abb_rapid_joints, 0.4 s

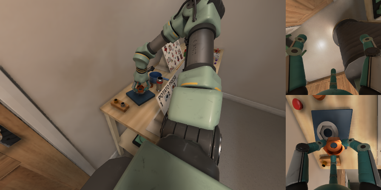R joints -16 127 -20 110 -90 45 57, 382 -558 115, 17 -17 -97, -65 72 -24, 46, tips 0 -29 146, 27 16 146, -28 16 146. L joints 159 18 -142 141 149 -47 171, 282 136 221, 0 0 -100, 0 -100 0, 142, tips 0 82 147, 71 -41 147, -71 -41 147. Torso joints 309. Base. Head -59 41. Camera 68 -74 552, 39 -64 -66, -85 -52 0
T_ROB_R: MoveAbsJ [-16.1,126.7,-19.9,110.4,-90.4,45.1,56.9], vmax, fine, tool0;
T_ROB_R: g_MoveTo 46.1;
T_ROB_R: Set_thumb [0.0,-29.2,146.0];
T_ROB_R: Set_index [27.4,16.3,146.1];
T_ROB_R: Set_middle [-27.8,16.3,146.1];
T_ROB_L: MoveAbsJ [159.3,18.3,-142.4,141.5,149.0,-47.4,170.7], vmax, fine, tool0;
T_ROB_L: g_MoveTo 142.1;
T_ROB_L: Set_thumb [0.0,82.0,146.6];
T_ROB_L: Set_index [71.1,-41.1,146.5];
T_ROB_L: Set_middle [-71.1,-41.0,146.5];
Set_torso [309.0];
Set_base [0.0,0.0,0.0];
Set_head [-58.6,41.0];

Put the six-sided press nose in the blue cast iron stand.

T_ROB_R: MoveAbsJ [-32.2,121.9,-5.8,83.9,-70.8,65.8,21.1], vmax, fine, tool0;
T_ROB_R: g_MoveTo 31.3;
T_ROB_R: Set_thumb [0.0,-13.7,140.0];
T_ROB_R: Set_index [7.6,4.7,137.6];
T_ROB_R: Set_middle [-7.8,4.0,137.6];
T_ROB_L: MoveAbsJ [159.4,18.4,-142.4,141.6,149.0,-47.5,170.7], vmax, fine, tool0;
Set_base [0.0,-0.1,0.0];
